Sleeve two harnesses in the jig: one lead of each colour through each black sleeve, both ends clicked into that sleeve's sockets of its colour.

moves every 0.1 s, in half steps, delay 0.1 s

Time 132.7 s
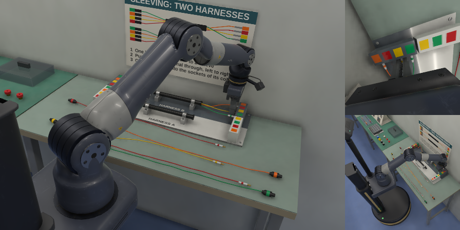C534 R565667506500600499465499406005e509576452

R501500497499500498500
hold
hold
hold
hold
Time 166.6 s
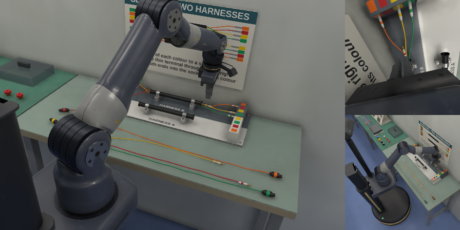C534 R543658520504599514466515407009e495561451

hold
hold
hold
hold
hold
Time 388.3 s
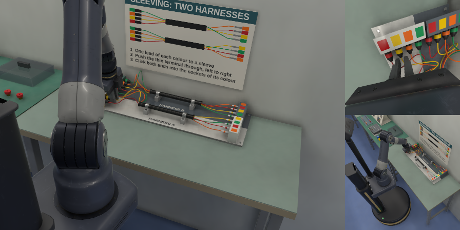C534 R452667519509597524534475591012e450547449

R497470491
R496458484
R494442472
R489428459500500500529
R486422445498500501500
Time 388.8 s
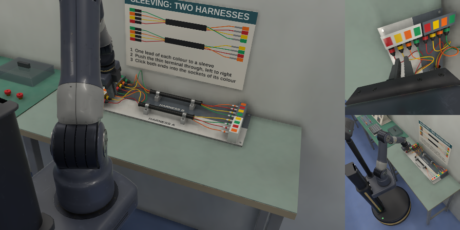C534 R451658515509597524533475591012e450542441

R483422432496500501540
R482430417493500503540
R482434404489500504540
R482442396485500506540
R486450392483500506540
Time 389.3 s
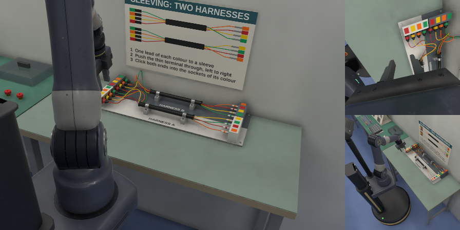C534 R446638496508598519534479592047e451532415

R487454392481500507540
R488456393481500507540
R490464410483498506536
R491472429485498506500
R495482451489500504500
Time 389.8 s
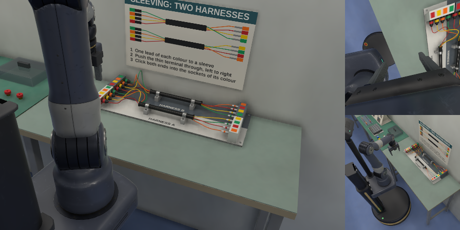C534 R442625468502600505534495594092e454531390

R497488469
R499494485496500500500
hold
hold
hold
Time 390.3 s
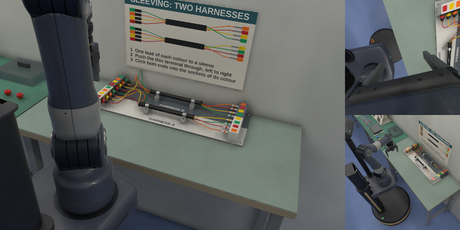C534 R441622460501600499534501594110e455531384

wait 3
R503502501
hold
R500500500
hold
hold
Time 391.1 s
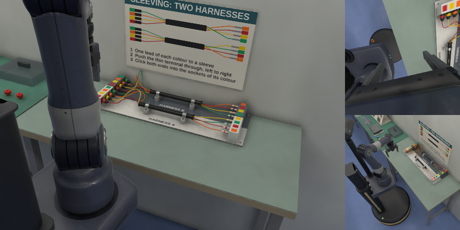C534 R441623461501600499534501594110e455531384

hold
hold
hold
hold
hold
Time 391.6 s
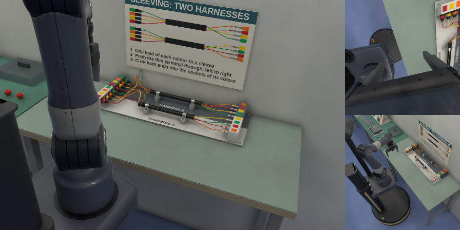C534 R441623461501600499534501594110e455531384

hold
hold
hold
hold
hold
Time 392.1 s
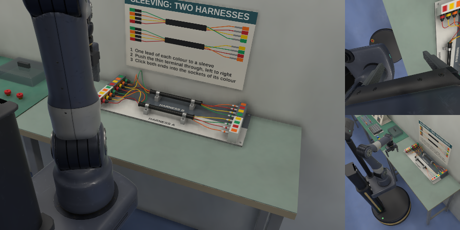C534 R441623461501600499534501594110e455531384

done
